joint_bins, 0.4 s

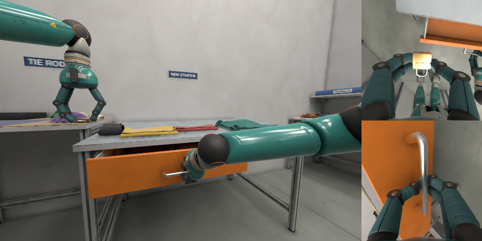R joints 69 58 -62 114 8 -69 -96, 598 -177 52, 78 1 -63, -63 1 -78, 0, tips 0 -1 143, 12 2 145, -12 3 144. L joints 114 49 -59 70 -92 104 -40, 620 149 268, 0 -1 -100, 6 -100 1, 34, tips 0 26 145, 12 -25 146, -12 -25 146. Torso joints 353. Base. Head -17 6. Camera 180 -27 294, 95 -29 -10, -30 -96 0

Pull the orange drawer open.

124 132 127 145 130 114 130 0 128 128 128 128 128 128 128 128 128 128 128 128 128 128 128 128 38 128 128 128 128 128 128 128 128 128 128 128 128 128 128 128
